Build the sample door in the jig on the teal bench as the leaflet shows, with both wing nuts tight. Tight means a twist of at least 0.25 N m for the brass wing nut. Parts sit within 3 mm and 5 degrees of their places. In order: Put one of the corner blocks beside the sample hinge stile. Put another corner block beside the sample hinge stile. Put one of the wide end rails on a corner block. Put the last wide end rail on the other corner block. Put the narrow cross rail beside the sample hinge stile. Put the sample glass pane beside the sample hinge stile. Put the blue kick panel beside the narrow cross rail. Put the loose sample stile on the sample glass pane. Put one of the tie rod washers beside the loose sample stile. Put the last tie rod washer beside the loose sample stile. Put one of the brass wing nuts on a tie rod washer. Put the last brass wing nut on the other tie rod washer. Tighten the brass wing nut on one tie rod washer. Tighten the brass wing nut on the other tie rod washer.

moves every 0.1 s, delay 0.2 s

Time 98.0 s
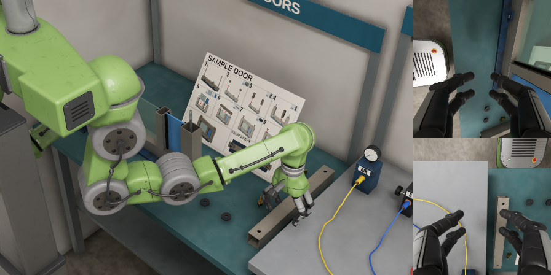C540 R561790515500600500425500566065t518459647i518540646m482540646r482459647e489738492 L445803594527594521562467571028t518522647i518478646m482478646r482521647e368761536

hold
hold
R500501506500500499500
R502505515500500498500
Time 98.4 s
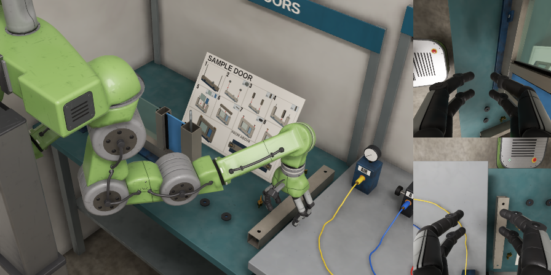C540 R561790516500600500425500566065t518459647i518540646m482540646r482459647e489738492 L445803595527594521562467571028t518522647i518478646m482478646r482521647e368761536

R504511527500501497500
R506515538500501496500
R507520545500501496500
R508523548500502494500
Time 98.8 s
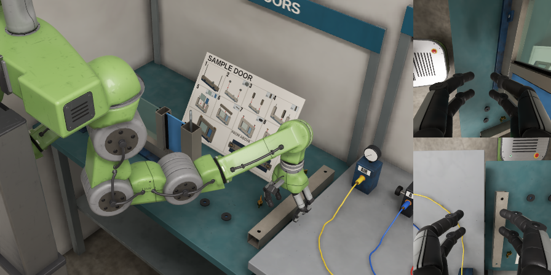C540 R564795528504600499426503567065t518459647i518540646m482540646r482459647e491741496 L445803594527594521562467571028t518522647i518478646m482478646r482521647e368761536

R507526548502502491500
R505527547504501488500
R504528544506501485500
R503529541507501483500
